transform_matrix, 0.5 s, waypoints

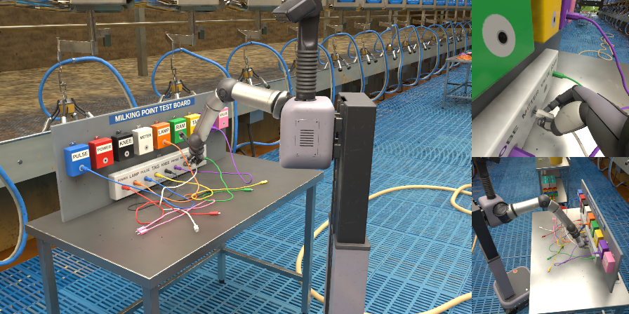R 534 -503 874, 62 -22 -75, -54 -82 -21, 4, tips 11 27 104, 13 48 105, 6 38 53, -8 36 47. Base. Camera 120 1473 1530, 10 -95 -30, -100 -10 0
matrix: 0.567 -0.540 0.622 0.534 -0.536 -0.815 -0.219 -0.503 0.625 -0.209 -0.752 0.874; gripper: 0.004; thumb: 0.011 0.027 0.104; index: 0.013 0.048 0.105; middle: 0.006 0.038 0.053; ring: -0.008 0.036 0.047
base: 0.000 0.000 0.000

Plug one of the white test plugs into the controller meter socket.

matrix: 0.566 -0.539 0.624 0.536 -0.535 -0.816 -0.219 -0.505 0.627 -0.209 -0.750 0.874; gripper: 0.000; thumb: 0.016 0.053 0.093; index: 0.018 0.024 0.093; ring: -0.008 0.035 0.047
